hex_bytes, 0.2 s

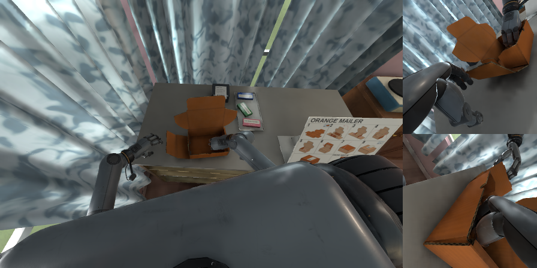R 82 728 311, -5 93 38, -99 -1 -11, 0, tips 15 41 123, 24 51 123, 6 52 124, -13 52 121. L -244 664 275, 25 89 38, -58 45 -68, 61, tips 16 -8 123, 27 -85 125, 6 -85 125, -16 -85 121. Base. Head -14 62. Camera 1528, 0 88 47, 100 0 0

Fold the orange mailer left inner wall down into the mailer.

800800800800800800FFF8008008008008008008008008008008008008187F381D81B81D8105CF800800800800800800800800800800800800800800800800800
